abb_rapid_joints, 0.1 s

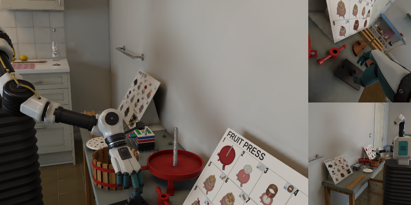R joints -3 64 61 32 -60 79, 282 -794 74, 0 0 -100, -1 -100 0, 42, tips 15 19 124, 24 75 125, 6 75 125, -10 40 66, -22 39 60. Torso joints 331. Base. Camera -123 -1529 596, 53 80 -27, 83 -55 1
MoveAbsJ [-2.9,64.4,60.9,31.6,-60.1,78.9], vmax, fine, tool0;
g_MoveTo 41.5;
Set_thumb [14.6,18.7,123.9];
Set_index [23.5,75.3,125.2];
Set_middle [6.1,75.1,125.2];
Set_ring [-9.7,40.3,65.9];
Set_little [-21.6,39.2,59.6];
Set_torso [331.0];
Set_base [0.0,0.0,0.0];

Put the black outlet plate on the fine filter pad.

MoveAbsJ [-1.7,63.3,59.1,30.6,-59.4,78.0], vmax, fine, tool0;
g_MoveTo 41.9;
Set_thumb [14.7,18.4,124.0];
Set_index [23.4,75.2,125.1];
Set_middle [6.0,75.3,125.3];
Set_ring [-9.8,40.3,65.3];
Set_little [-21.4,39.2,59.6];
Set_base [-0.1,-0.1,0.0];
